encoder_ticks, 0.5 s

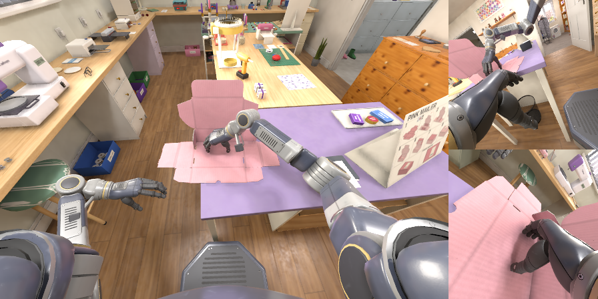R joints 19 59 -68 69 75 -65 -50, 549 15 817, 13 0 -99, 8 100 1, 78, tips 15 1 125, 21 94 125, 4 94 126, -12 95 122, -28 95 107. L joints 95 29 -67 86 93 -112 -78, 316 272 802, -11 -49 -87, -28 85 -44, 96, tips 15 12 123, 21 -105 124, 4 -106 125, -13 -107 122, -28 -104 102. Torso joints 519. Base. Head -2 51. Camera 108 -1 1374, 62 -2 -78, -3 -100 0
2260,2716,1279,2832,2898,1307,1482,78,15,1,125,21,94,125,4,94,126,-12,95,122,-28,95,107,3124,2379,1283,3026,3101,770,1163,96,15,12,123,21,-105,124,4,-106,125,-13,-107,122,-28,-104,102,519,0,0,2048,2030,2632

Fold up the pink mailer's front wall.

2262,2703,1264,2816,2902,1333,1463,81,16,-1,124,21,95,125,4,94,126,-12,96,122,-28,95,107,3121,2360,1265,3021,3085,768,1180,96,15,12,123,21,-106,124,4,-106,125,-13,-107,122,-28,-104,103,518,0,0,2048,2030,2632
